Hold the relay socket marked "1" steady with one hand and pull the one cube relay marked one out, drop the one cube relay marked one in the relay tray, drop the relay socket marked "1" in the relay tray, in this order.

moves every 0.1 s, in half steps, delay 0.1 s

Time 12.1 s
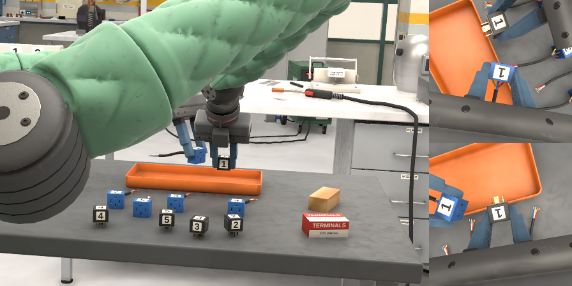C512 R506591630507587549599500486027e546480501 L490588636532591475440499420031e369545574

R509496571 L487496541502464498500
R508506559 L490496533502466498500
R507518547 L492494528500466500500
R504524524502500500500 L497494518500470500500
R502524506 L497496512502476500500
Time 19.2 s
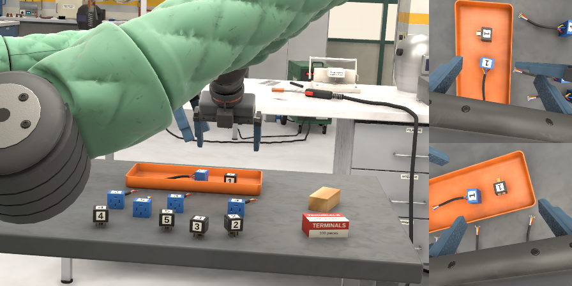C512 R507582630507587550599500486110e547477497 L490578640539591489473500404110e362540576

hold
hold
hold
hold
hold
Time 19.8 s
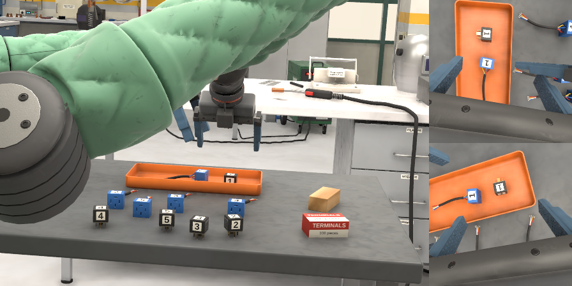C512 R507582630507587550599500486110e547477497 L490578640539591489473500404110e362540576

done
